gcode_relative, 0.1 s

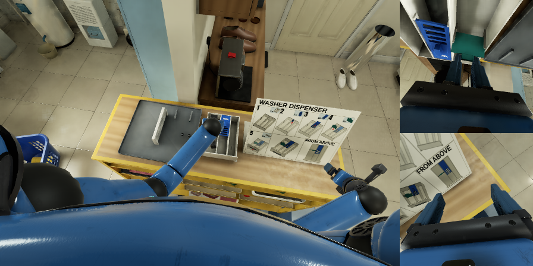R 358 -498 190, 56 -28 -78, -46 -89 -2, 94. L 569 15 92, 58 -1 -81, 1 100 0, 23. Base. Head 9 63. Camera 93 9 907, 45 7 -89, 15 -99 0

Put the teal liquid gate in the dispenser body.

T2 G91 G1 X0.2 Y0.0 Z-6.2 A0.0 B0.0 C0.0 S0.4
